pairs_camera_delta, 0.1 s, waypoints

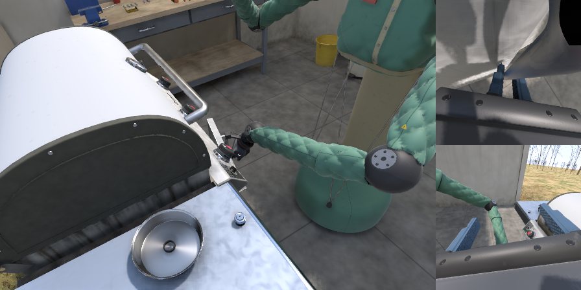R 99 -513 830, 25 70 -67, -94 0 -35, 110. L 44 57 1168, -51 52 69, 23 -69 69, 16. Camera 1456, -9 -72 -69

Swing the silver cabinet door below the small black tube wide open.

R: position x=-1 y=+0 z=+0 rotation rx=+0.0 ry=+0.0 rz=+0.0 | L: position x=+105 y=-6 z=-10 rotation rx=+1.7 ry=+12.6 rz=+12.0 grip=-16
